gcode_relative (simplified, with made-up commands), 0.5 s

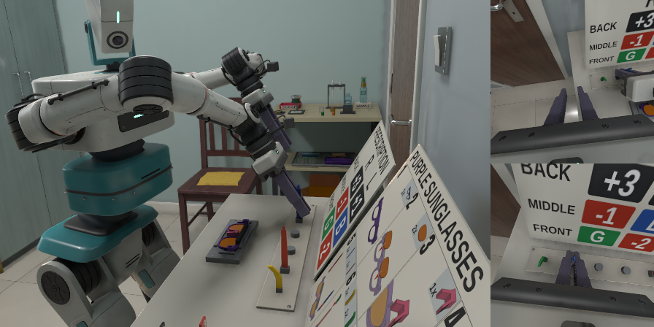R 536 43 39, 52 8 -85, 16 -99 0, 7. L 438 213 152, 49 7 -87, 16 -99 1, 27. Base. Camera 784 -831 438, -39 87 -29, 92 39 -6

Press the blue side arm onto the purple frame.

T1 G91 G1 X-1.2 Y-1.1 Z14.4 A0.0 B0.0 C0.0 S0.0
